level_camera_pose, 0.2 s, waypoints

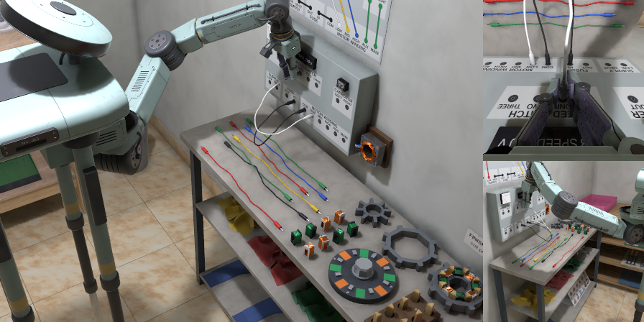R 166 939 1629, 23 96 15, -54 0 84, 10. Base. Camera 1223, 1 62 78, 100 -1 0
R542735657523596515446500584010 B500500500

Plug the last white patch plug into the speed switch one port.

R544734659528594518446500584000
